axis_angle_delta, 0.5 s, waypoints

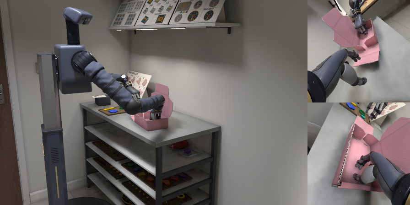R 520 -81 868, 0 0 -100, 22 97 0, 20, tips 16 29 124, 24 65 125, 7 64 125, -10 40 66, -21 39 59. L 506 256 943, 6 -13 -99, -37 92 -14, 65, tips 15 -7 124, 24 -87 125, 7 -87 125, -10 -40 66, -21 -40 59. Base. Camera -213 -1735 1457, 40 89 -23, 91 -41 0

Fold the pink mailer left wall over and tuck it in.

right position: -0.1 -0.1 -1.1; rotation: 0.67 0.65 0.36 0.3; gripper: 1.7; thumb: -0.1 0.4 0.0; index: 0.0 -0.1 0.0; middle: 0.0 0.0 0.0; ring: 0.0 0.0 0.0; little: 0.0 0.0 0.0
left position: -1.3 2.4 -6.6; rotation: 0.04 0.10 0.99 3.1; gripper: 7.0; thumb: 0.0 0.2 0.0; index: 0.0 -0.2 0.0; middle: 0.0 -0.2 0.0; ring: 0.0 0.0 0.0; little: -0.1 0.0 0.0
base: 0.0 0.0 0.0
